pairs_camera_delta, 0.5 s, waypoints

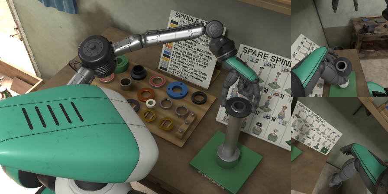R 462 86 761, 6 66 75, 59 -63 50, 96, tips 15 -12 123, 21 106 124, 4 106 125, -13 107 122, -28 104 102. L 262 23 971, -10 95 31, -95 -18 24, 45, tips 15 -6 125, 15 -87 126, 6 -45 63, -10 -43 56, -22 -42 51. Base. Camera 1050, -5 -67 -74

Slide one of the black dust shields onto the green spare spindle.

R: position x=-1 y=+0 z=+0 | L: position x=+1 y=+8 z=+9 rotation rx=-4.2 ry=-0.6 rz=+2.0 grip=-15 thumb thumb_x=+0 thumb_y=-14 thumb_z=+0 index index_x=+1 index_y=+15 index_z=-1 middle middle_x=+0 middle_y=+0 middle_z=+0 ring ring_x=+0 ring_y=+0 ring_z=+0 little little_x=+1 little_y=+1 little_z=+1 | base forward=+0 left=+0 turn_left=+0.0
